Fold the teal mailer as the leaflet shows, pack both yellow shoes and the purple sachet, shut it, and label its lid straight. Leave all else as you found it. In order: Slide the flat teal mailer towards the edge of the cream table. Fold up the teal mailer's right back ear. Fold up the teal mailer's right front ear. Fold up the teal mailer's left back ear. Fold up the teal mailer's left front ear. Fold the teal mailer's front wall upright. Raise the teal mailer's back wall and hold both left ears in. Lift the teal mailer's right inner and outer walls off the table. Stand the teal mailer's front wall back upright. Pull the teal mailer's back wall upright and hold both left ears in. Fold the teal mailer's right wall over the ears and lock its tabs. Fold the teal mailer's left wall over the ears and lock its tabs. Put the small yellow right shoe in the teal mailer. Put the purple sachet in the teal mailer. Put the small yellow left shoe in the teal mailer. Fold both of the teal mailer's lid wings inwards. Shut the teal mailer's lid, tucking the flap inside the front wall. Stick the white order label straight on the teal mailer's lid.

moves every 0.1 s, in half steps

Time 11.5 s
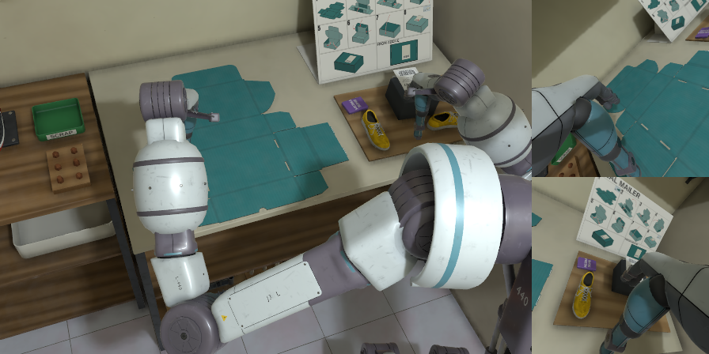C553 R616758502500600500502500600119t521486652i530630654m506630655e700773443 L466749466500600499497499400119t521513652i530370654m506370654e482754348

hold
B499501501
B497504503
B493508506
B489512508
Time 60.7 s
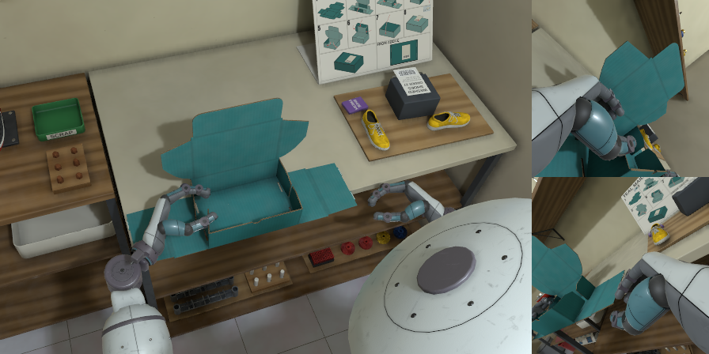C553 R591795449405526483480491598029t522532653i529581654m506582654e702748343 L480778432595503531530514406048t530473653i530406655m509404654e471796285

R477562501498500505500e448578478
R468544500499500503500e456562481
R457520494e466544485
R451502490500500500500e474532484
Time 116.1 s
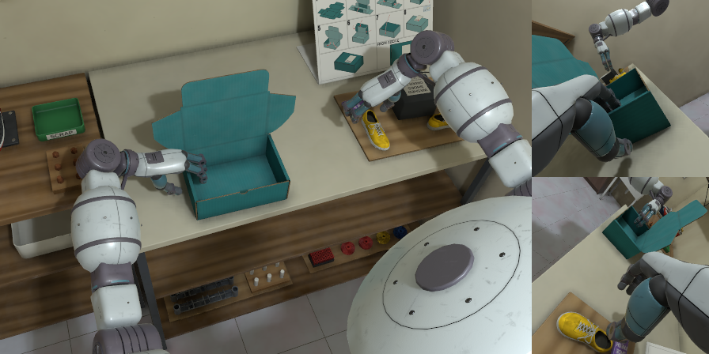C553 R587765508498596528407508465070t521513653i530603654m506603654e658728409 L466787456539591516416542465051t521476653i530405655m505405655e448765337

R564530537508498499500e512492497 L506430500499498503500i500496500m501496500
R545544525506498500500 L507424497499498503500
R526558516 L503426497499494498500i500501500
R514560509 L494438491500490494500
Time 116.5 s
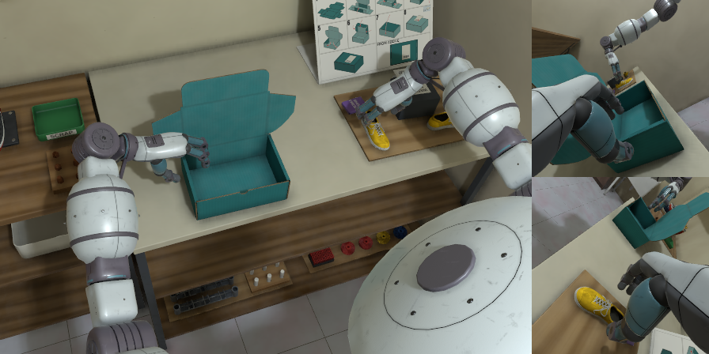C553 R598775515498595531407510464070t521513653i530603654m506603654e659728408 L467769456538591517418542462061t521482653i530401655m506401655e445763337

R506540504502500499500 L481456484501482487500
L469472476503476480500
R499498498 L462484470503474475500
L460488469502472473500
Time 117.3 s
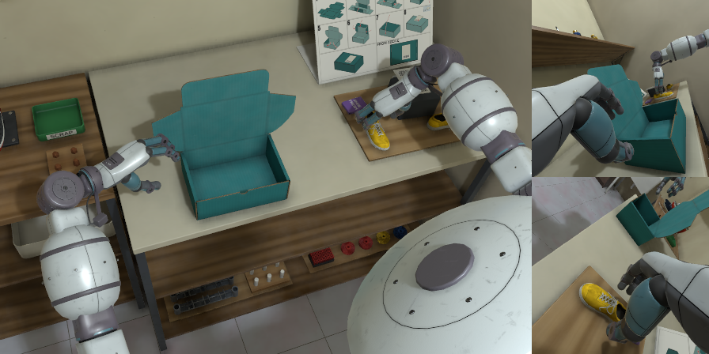C553 R599779515498595532407510464070t521513653i530603654m506603654e659730408 L452760445555574539457565437061t521482653i530401655m506401655e447777316

L461490468503470475500
L464490469503470475500
L465490471503470475500
L464488469503470475500
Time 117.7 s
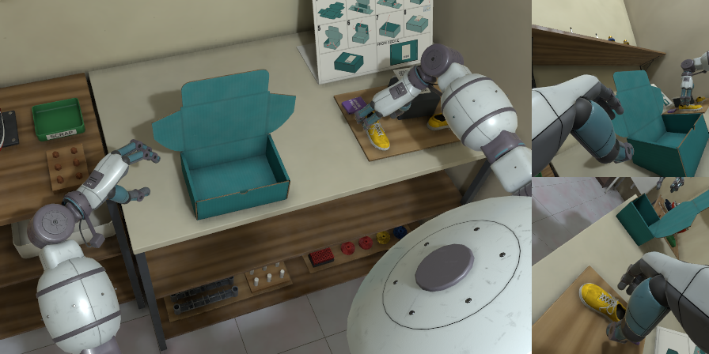C553 R599779515498595532407510464070t521513653i530603654m506603654e659730408 L444757439557563553485571432061t521482653i530401655m506401655e453784305

L462488470503470475500
L464490469503472475500
L465490471503472475500
L465490471503470475500
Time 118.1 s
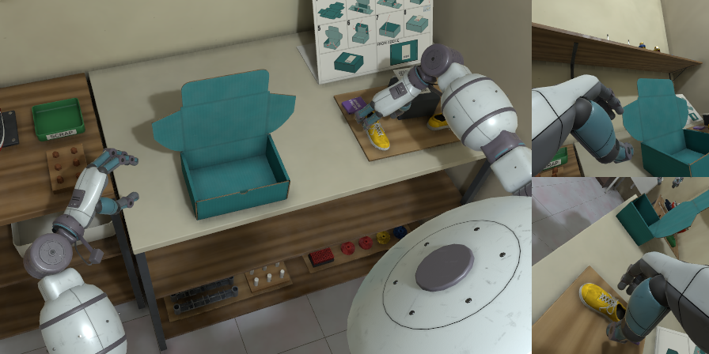C553 R599779515498595532407510464070t521513653i530603654m506603654e659730408 L436754433555551566513573433061t521482653i530401655m506401655e462791296

L467488470503470475500
L469490471504472477500
L480492482502480484500
L493498494
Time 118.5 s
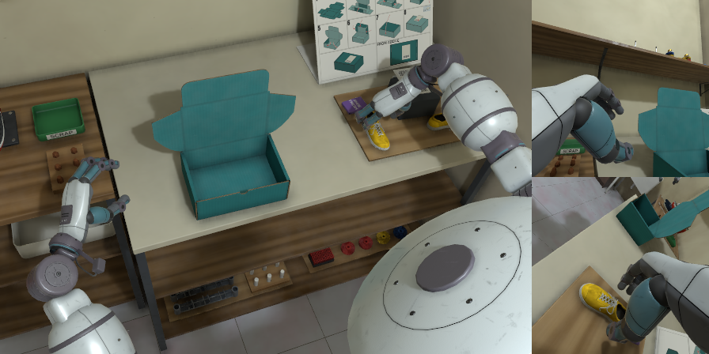C553 R599779515498595532407510464070t521513653i530603654m506603654e659730408 L430751428549543576534570438061t521482653i530401655m506401655e471795290

hold
hold
hold
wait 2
L501500502
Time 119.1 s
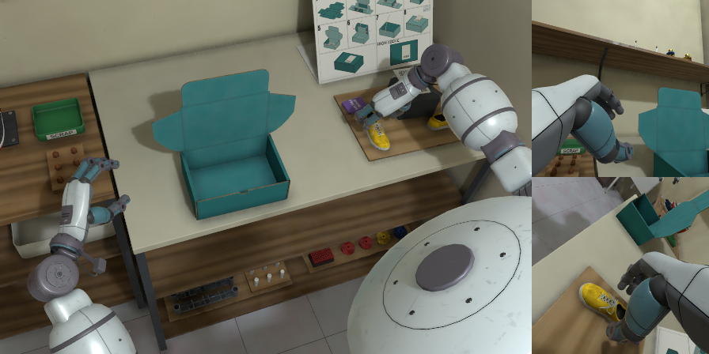C553 R599779515498595532407510464070t521513653i530603654m506603654e659730408 L430751428549543576535570438061t521482653i530401655m506401655e471795290

hold
hold
hold
R499514498500504500500t501504500i500497500m500497500
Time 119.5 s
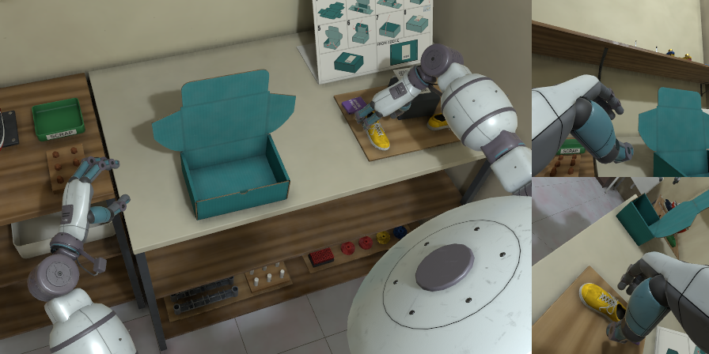C553 R599779515498595532407510465070t521513653i530603654m506603654e659730408 L430751429549543576535570438061t521482653i530401655m506401655e471795290

R499530498500508500500t501506500i500495500m500495500
R499536498500508500500i500495500
R499532498500506500500t500505500i500495500m500495500
R499528498i500495500m500495500
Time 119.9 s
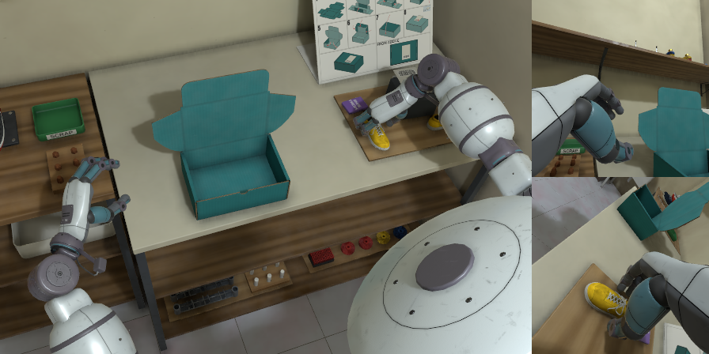C553 R598786515500595532405510469057t522520653i530597655m506597654e659733406 L430751429549543576535570438061t521482653i530401655m506401655e471795290

R499522498t500503500i500495500m500495500
R500514500t500503500i500495500m500495500
R500506500t500503500i500495500m500495500
Rt500503500i500499500m500495500
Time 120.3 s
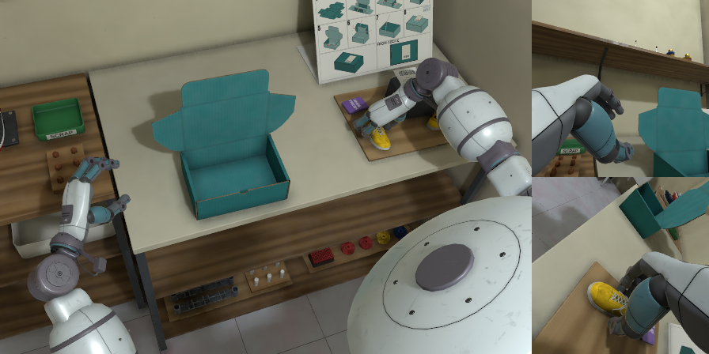C553 R598789515500595532405510469047t522523653i530591655m506591654e658734406 L430751429549543576535570438061t521482653i530401655m506401655e471795290

Rt500504500i500501500m500495500
Ri500502500m500495500
Rt500504500m500495500
Rt500504500m500495500
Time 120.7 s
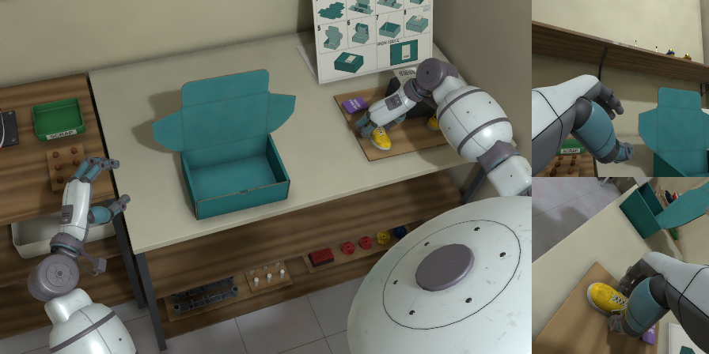C553 R598789515500595532405510469042t522526653i530592655m506585654e658734406 L430751429549543576535570438061t521482653i530401655m506401655e471795290

Rt500504500m500495500
Rt500499500m499500500
Rt500504499i500497499m500499499
Rt500509498i500493499m500497498
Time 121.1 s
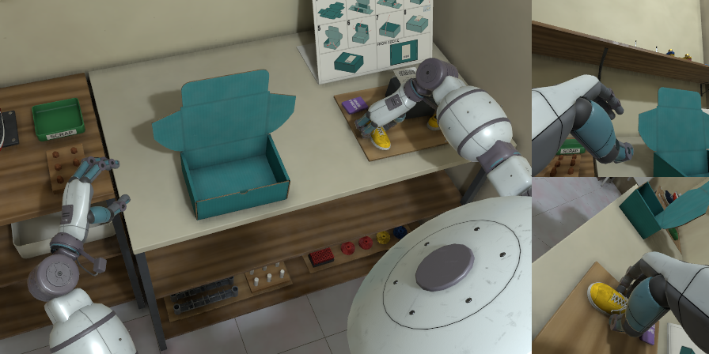C553 R598789515500595532405510469038t522529653i530591654m506584654e658734406 L430751429549543576535570438061t521482653i530401655m506401655e471795290

Rt501513498i500491499m501495499
R500490500t500511498m500495499
R500474500t500512498i500493499m500494499
R500446500i500492499m500493498
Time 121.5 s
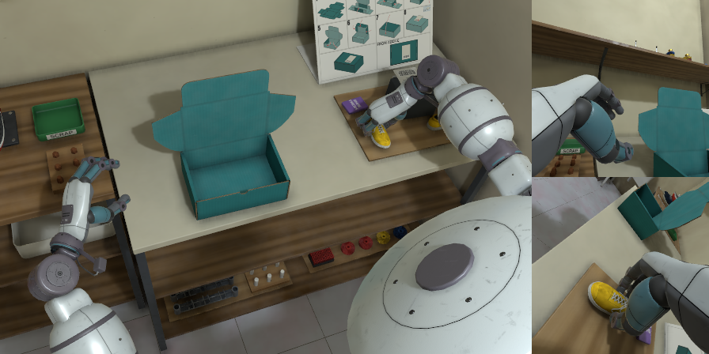C553 R598785515500595532405510469033t522532653i530588654m505583655e659733406 L430751429549543576535570438061t521482653i530401655m506401655e471795290

R500420500t500512498e516468509
R501402502m500493498e517460510
R500404500e511464511
R498440501
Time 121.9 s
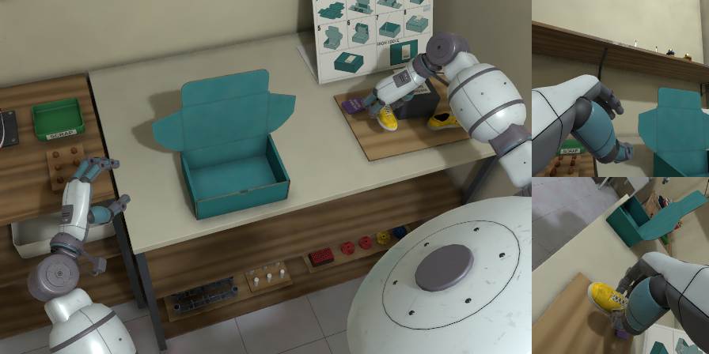C553 R598765515500595533405511469032t522532653i530587654m505582655e662726408 L430751429549543576534570438061t521482653i530401655m506401655e471795290

R500480500
hold
hold
R460496469
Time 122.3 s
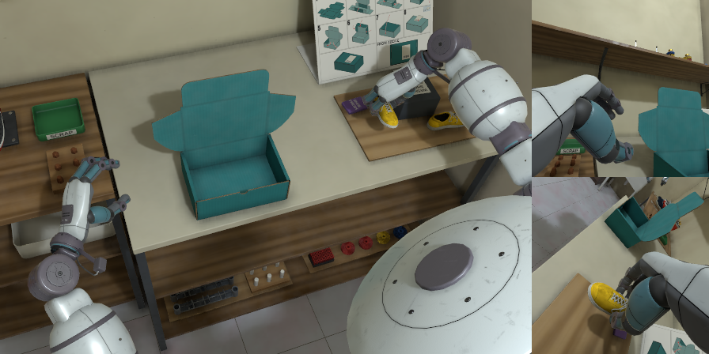C553 R598765514500595532405510470032t522531653i530587654m505581655e662725408 L431751429549543576535570438061t521482653i530401655m506401655e471795290

R417492438500502500500
R399490424
R401490423e504516490
R401492425e499514492
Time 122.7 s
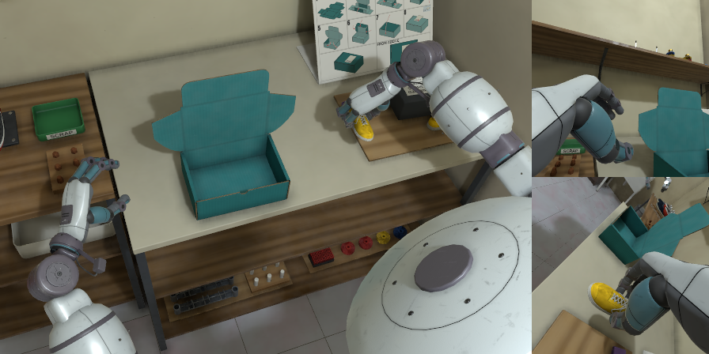C553 R579763500501595533405511470032t522531653i530587654m505581655e664729405 L430751429549543576535570438061t521482653i530401655m506401655e471795290

R402494427
R399494430499500503500
R398494433
R394496439500502500500
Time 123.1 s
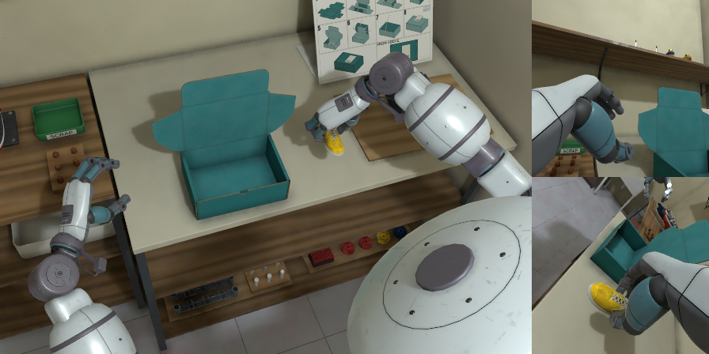C553 R555762483501595532405511471032t522532653i530587654m505581655e659734406 L431751429549543576535570438061t521482653i530401655m506401655e471795290

R390498447
R388500452
R386500457499500503500e433514520
R384502462e426512521
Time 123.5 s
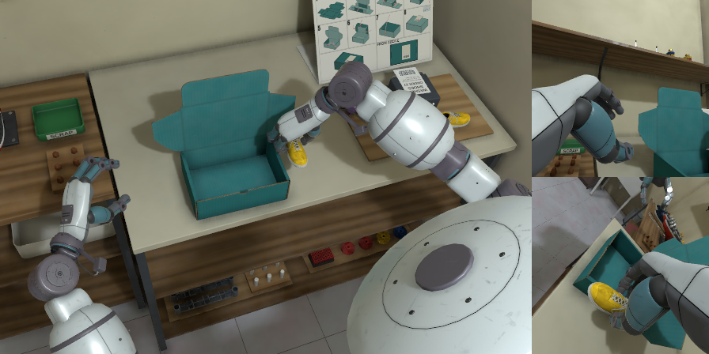C553 R530762473501595532405511472032t522532653i530587654m505581655e646737410 L430751429549543576535570438061t521482653i530401655m506401655e471795290

R386506463
R403518472
R424532483
R452552493
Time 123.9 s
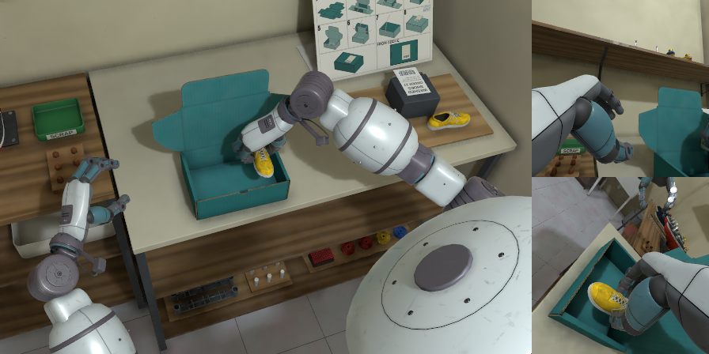C553 R511767468501595532405510472032t522532653i530587654m505581655e630741413 L430751429549543576535570438061t521482653i530401655m506401655e471795290

R477566501
R493572505
R500568504
R501560504
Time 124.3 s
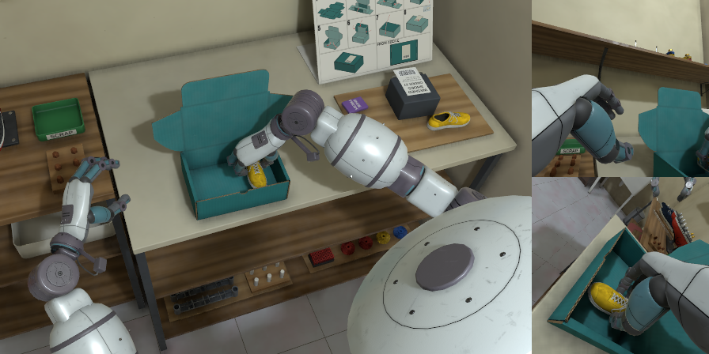C553 R509782469501595532405510472032t522532653i530587654m505581655e627747410 L431751429549543576534570438061t521482653i530401655m506401655e471795290

R500552504
R498542505
R500530504
R499514503
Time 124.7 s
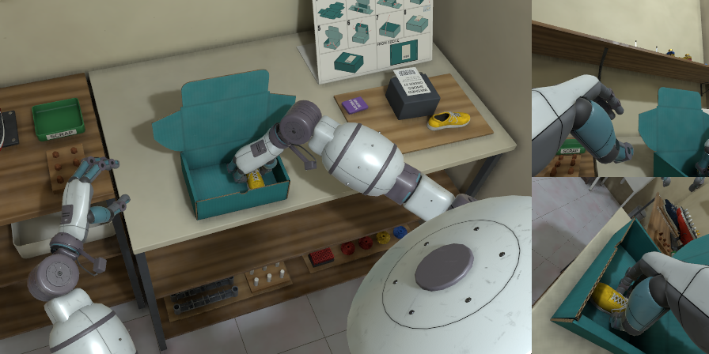C553 R509790470501595532405510472032t522532653i530587654m505581655e627750408 L430751429549543576535570438061t521482653i530401655m506401655e471795290

R500506500502500499500
hold
hold
R500502500t500509498i500495499m501496499
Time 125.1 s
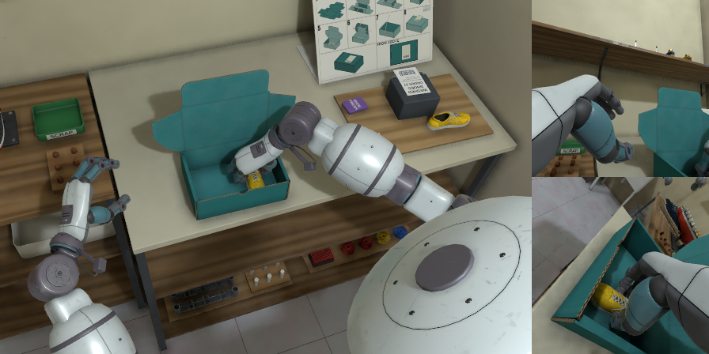C553 R509790470501595532405510472032t522532653i530587654m505581655e627750408 L430751429549543576535570438061t521482653i530401655m506401655e471795290

R500504500t500503500i500498500m500499500
Rt500499500i500501500m500501500
R500502500
Ri500501500m500501500
R500500500t500499500i500501500m500501500
R498500501t500498500i500503500m500503500
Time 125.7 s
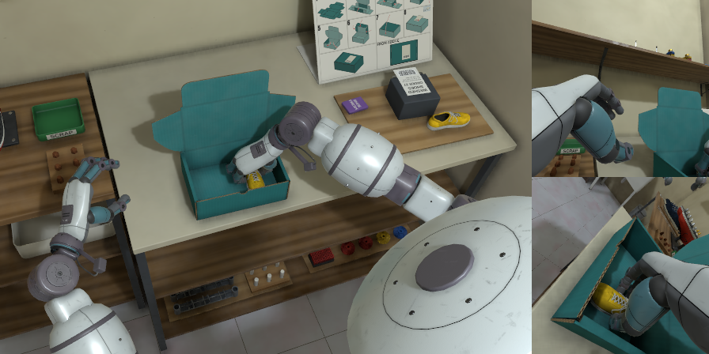C553 R509791470501595533405510472036t522529653i530588655m505583655e627750407 L430751429549543576535570438061t521482653i530401655m506401655e471795290

R496498500t500493500i500507500m500509500
R493490499t500489500i500510500m500513500
R492476497t500488500i500511500m500513500
R491456493t500489500i500511500m500511500
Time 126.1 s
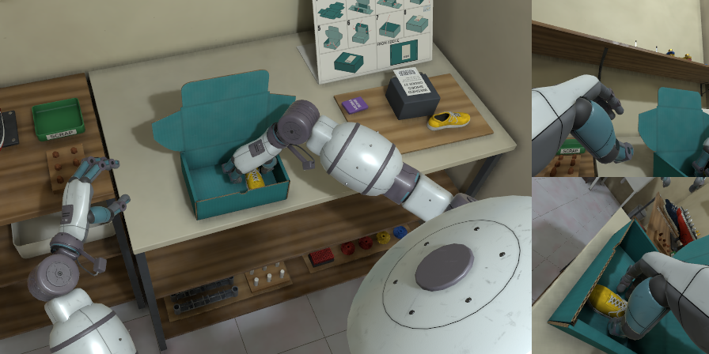C553 R507788470501595532405511472058t522519653i530599655m505596655e626749408 L430751429549543576535570438061t521482653i530401655m506401655e471795290

R490436491500502500500t500490500i500511500m501510500
R495420487m501508500e502470521
R504416488498504501500i500503500e508466520
R529426497496514501500i500499500
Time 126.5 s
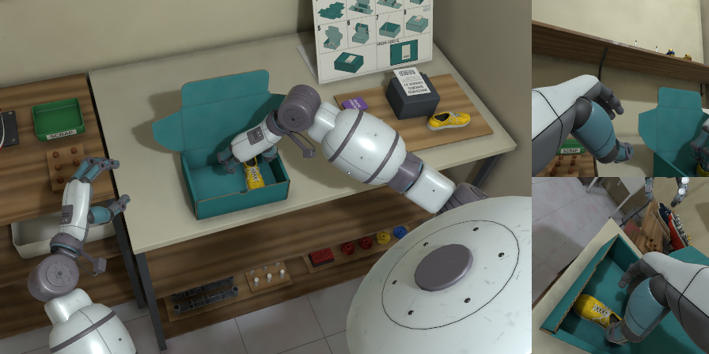C553 R506775468501594533404511473078t521510653i530609655m506606655e626744412 L430751429549543576535570438061t521482653i530401655m506401655e471795290

R558444509493526503500
R588466525491536504500
R610480538491544504500
R619488545489548504500
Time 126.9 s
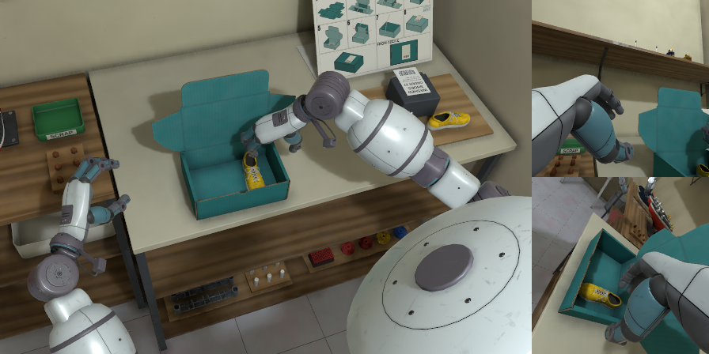C553 R524763472506596526400507498078t521509653i530608655m506607655e640741410 L430751429549543576535570438061t521482653i530401655m506401655e471795290

R616492548489548504500
R608494556491546504500
R599496566491544504500
R592498580493544505500
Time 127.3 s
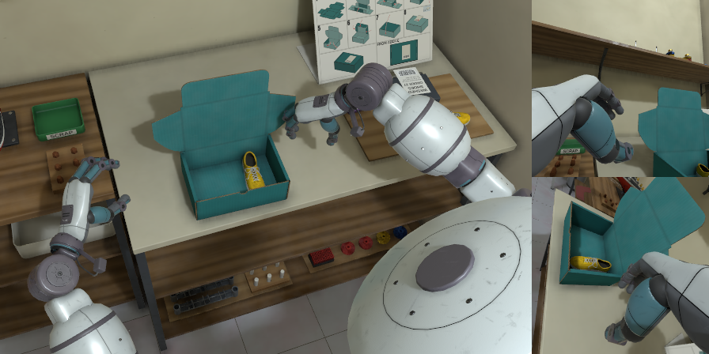C553 R548762483510598515405505532078t521509653i530608655m506607655e654739405 L430751429549543576535570438061t521482653i530401655m506401655e471795290

R585502589493544505500
R573504598494542507500
R566504607497540508500
R562506611498540505500e481484518
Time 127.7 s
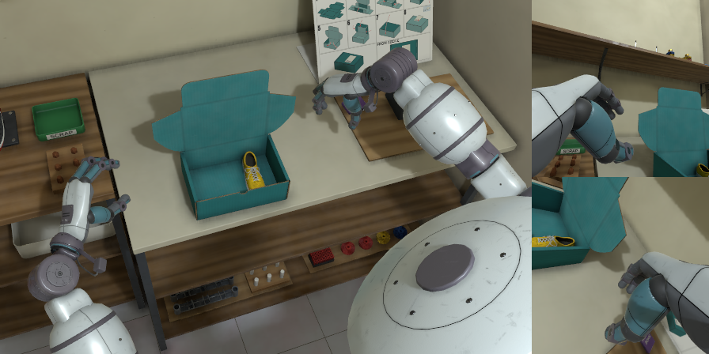C553 R563762501508599507418503557078t521509653i530608655m506607655e655737406 L431751429549543576534570438061t521482653i530401655m506401655e471795290

R559508616498540505500e473480524 L500500500
R557508615499540507500
R557512611499538507500
R549518597500534504500
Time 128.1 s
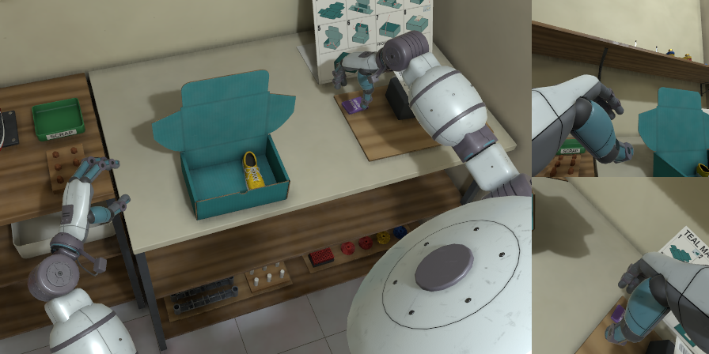C553 R578764528503600501442501581078t521509653i530608655m506607655e647733412 L431751429549543576535570438061t521482653i530401655m506401655e471795290

R540530579501530504500
R527544556501522502500
R517558536503514501500
R509566522503510501500
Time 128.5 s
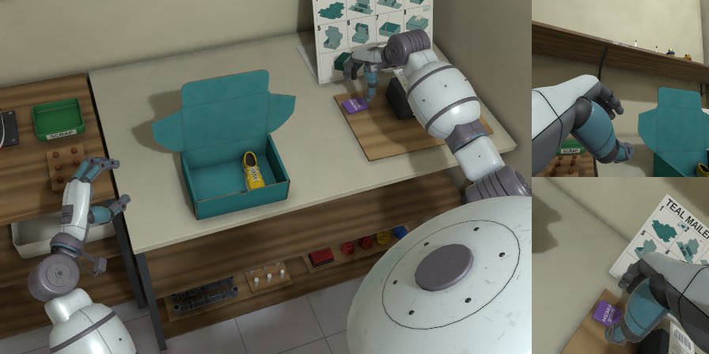C553 R585773541500600499457501590078t521509653i530608655m506607655e640732415 L430751429549543576535570438061t521482653i530401655m506401655e471795290

R504568511502506499500
R500542504502502499500
R500516500
R500500500
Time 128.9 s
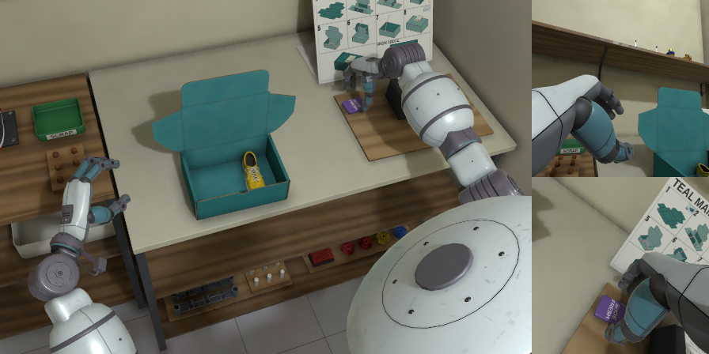C553 R586783543500600499460500591078t521509653i530608655m506607655e637735414 L431751429549543576535570438061t521482653i530401655m506401655e471795290

hold
Rt500502500i500498500m500498500
R501512502t500505500i500495500m500495500
R503524501
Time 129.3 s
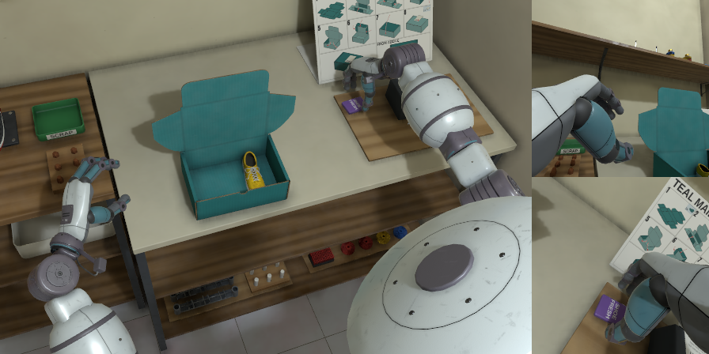C553 R586783543500600500459500591075t522511653i530606655m506605655e637735414 L431751429549543576535570438061t521482653i530401655m506401655e471795290

R503528501500498500500t500504500i500495500m500495500
R503526501t500504500i500495500m500494500
R501524502t500504500i500495500m500494499
R500522500t500504500i500495500m500494499
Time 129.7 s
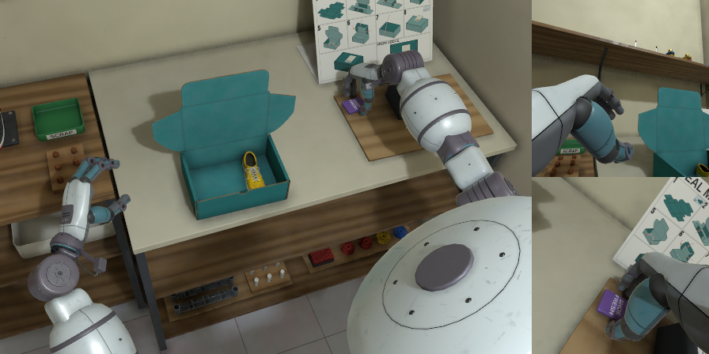C553 R587789543500600500459500591064t522515653i530600655m506599655e636737414 L431751429549543576535570438061t521482653i530401655m506401655e471795290

R500512500t500504500i500495500m500494500
Rt500504500i500495500
Rt500504500i500495500m500495500
Rt500504500i500495500m500495500
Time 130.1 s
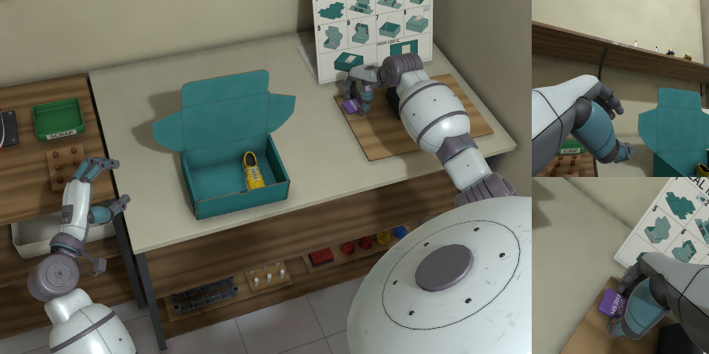C553 R587790543500600500459500591052t522520653i530594655m506592655e636737413 L431751429549543576535570438061t521482653i530401655m506401655e471795290

Rt500504500i500495500m500495500
Rt499500500i500495500m499500500
Ri500495500
Ri500494500
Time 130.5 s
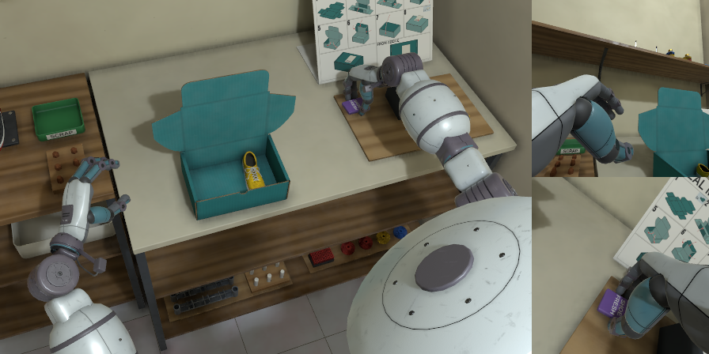C553 R587790543500600500459500591048t522521654i530590655m506590655e636737413 L431751429549543576535570438061t521482653i530401655m506401655e471795290

Ri500494500
R500502500t501505499i500498499m500498499
R500492500t501510499i500497499m501497499
R500474500t501512498i500495498m501496499
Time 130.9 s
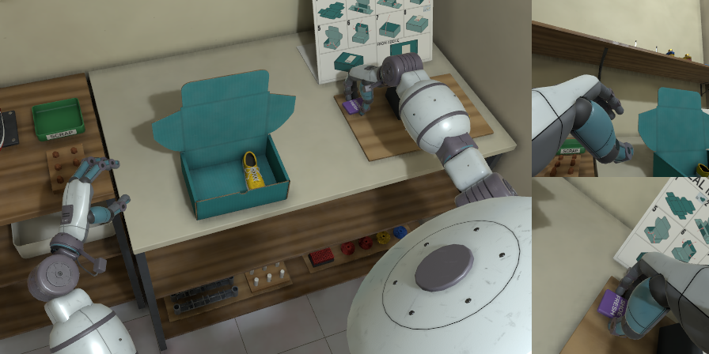C553 R587790543500600500459500591046t521522653i530588655m506589654e636737413 L431751429549543576535570438061t521482653i530401655m506401655e471795290

R500440500t501510499
R500410500t501510499i500493499e520466512
R498392501
R500396500m500497499
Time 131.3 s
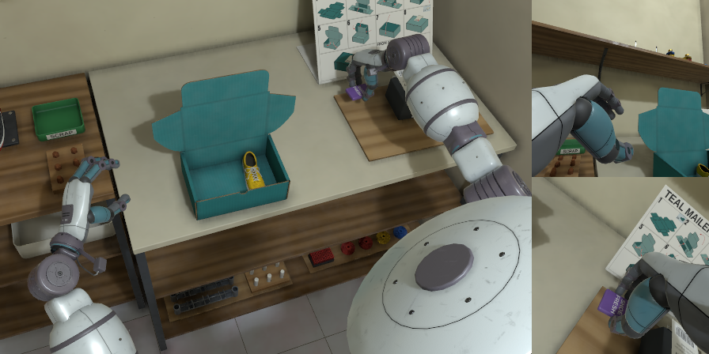C553 R587773543500600500459500591043t522525653i530587655m506588654e639731415 L431751429549543576534570438061t521482653i530401655m506401655e471795290

R500436500
hold
hold
hold
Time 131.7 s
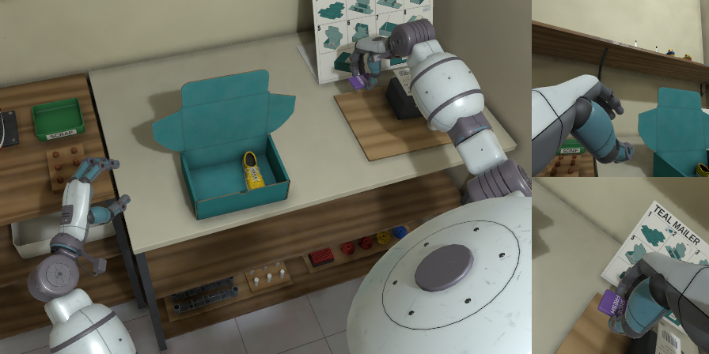C553 R587765543500600500459500591042t522525653i530587655m506588654e640728416 L430751429549543576535570438061t521482653i530401655m506401655e471795290

R500498500
hold
R500498500
hold
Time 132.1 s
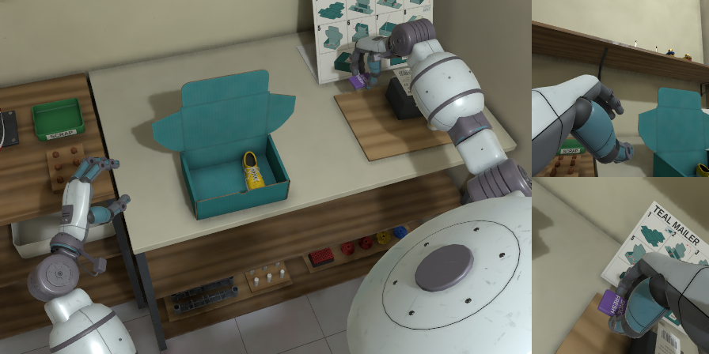C553 R587764543500600500459500591041t522525653i530587655m506588654e640728416 L431751429549543576535570438061t521482653i530401655m506401655e471795290

hold
R500500500
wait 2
R475496454
R450494408500502500500
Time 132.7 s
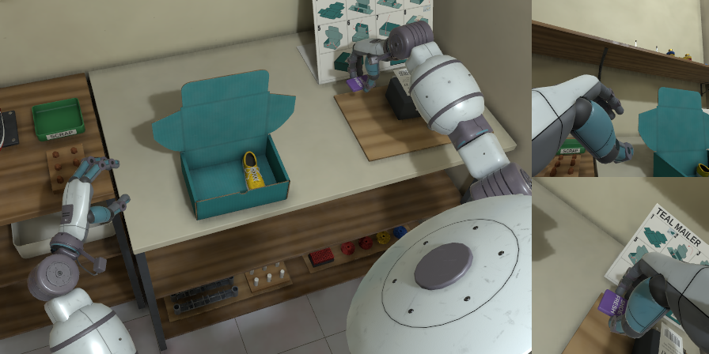C553 R583764537500600500459500591041t522525653i530587655m506588654e642730415 L430752429549543576535570438061t521482653i530401655m506401655e471795290

R440494388
R441490390500502500500
R441492390498502501500e537526468
R439496391496502501500e530522473
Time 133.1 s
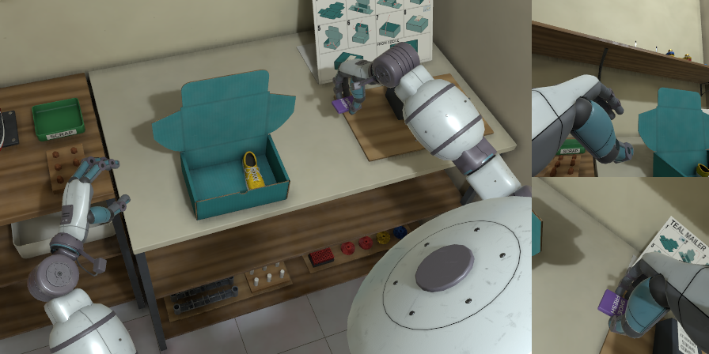C553 R570762513500600501461499592041t522525653i530587655m506588654e652738406 L430751429549543576535570438061t521482653i530401655m506401655e471795290

R437494391498502501500e519522477
R434496393498502501500e506524483
R428494402498502501500
R422498408496502501500
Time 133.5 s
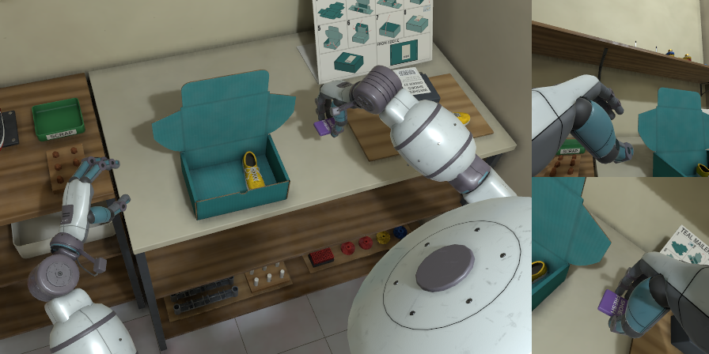C553 R556761491500600501462499593041t522525653i530587655m506588654e654744402 L431751429549543576534570438061t521482653i530401655m506401655e471795290

R414500418
R406500426497502499500
R401500434
R395502443500502500500e425516517
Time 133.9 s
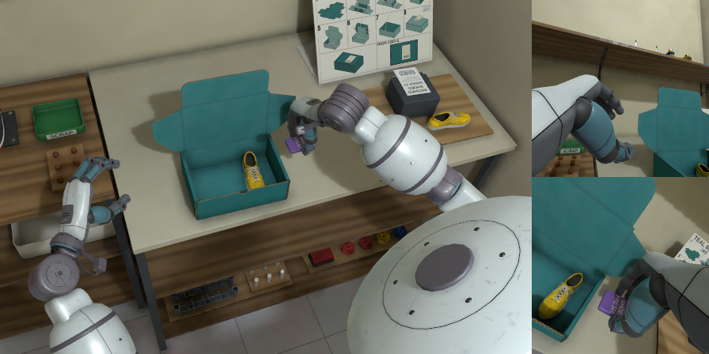C553 R538761477500600500464500593041t522525653i530587655m506588654e643749403 L431751429549543576534570438061t521482653i530401655m506401655e471795290

R388506450e414514517
R383504456500502500500e403514515
R382504457e397512513
R382506457500502500500e398510508
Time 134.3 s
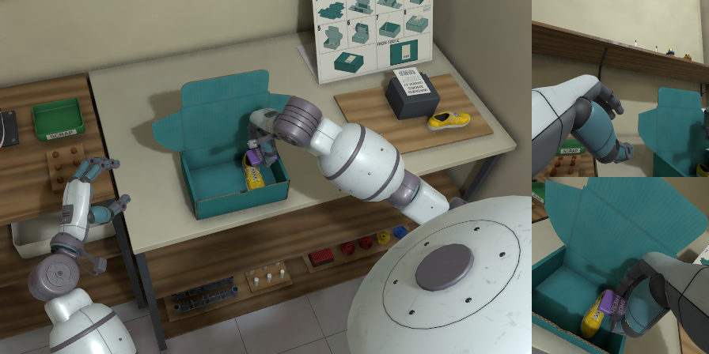C553 R510763466500600500465500594041t522525653i530587655m506588654e623752407 L431751429549543576535570438061t521482653i530401655m506401655e471795290

R383506456500502500500e396506505
R387506459e399504501
R401518466e412506496
R419530476500502500500e432508491
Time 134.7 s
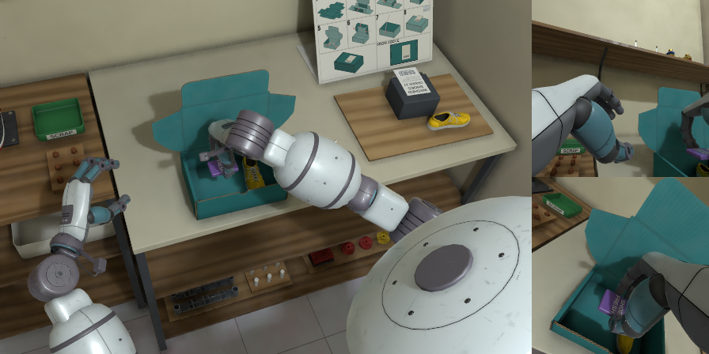C553 R490765459500600500466501594041t522525653i530587655m506588654e602753407 L430751429549543576535570438061t521482653i530401655m506401655e471795290

R448552488e464516484
R474566500501500502500e490522480
R493574505e507528480
R498570505e510524481
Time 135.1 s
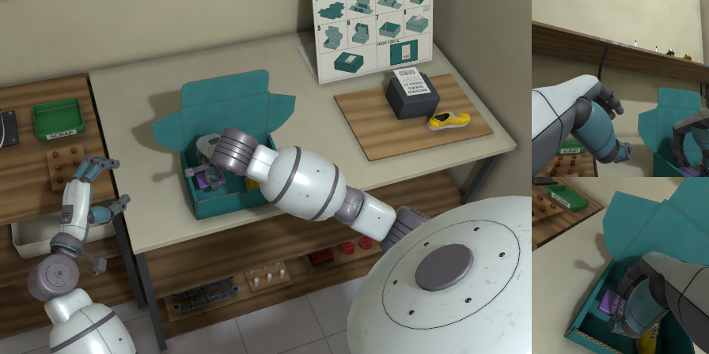C553 R482780458500600499467501594041t522525653i530587655m506588654e597757404 L431751429549543576535570438061t521482653i530401655m506401655e471795290

R500566504e510522483
R500554504
R500542504
R500530504
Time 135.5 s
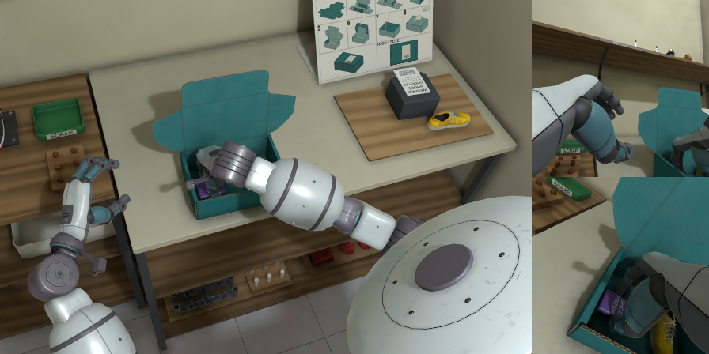C553 R482790459500600499467501594041t522525653i530587655m506588654e598761400 L430751429549543576535570438061t521482653i530401655m506401655e471795290

R500518504
hold
hold
hold
Rt501506499i500496499m500498500
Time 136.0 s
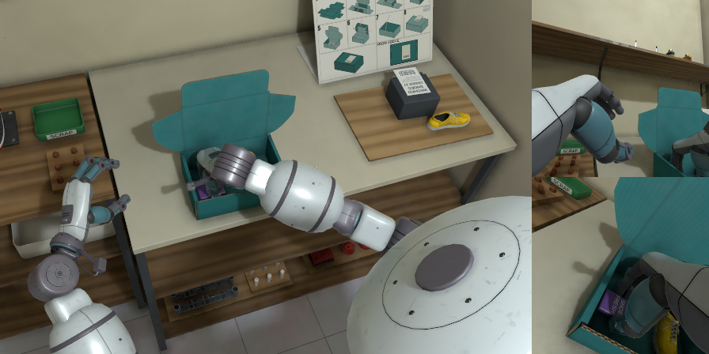C553 R481792459500600500467500594041t522525653i530587655m506588654e598762400 L431751429549543576535570438061t521482653i530401655m506401655e471795290

R500502500t500502500i500499500m500499500
Rt500499500i500501500m500501500
hold
R500498500t500499500i500501500m500501500
Ri500501500m500501500
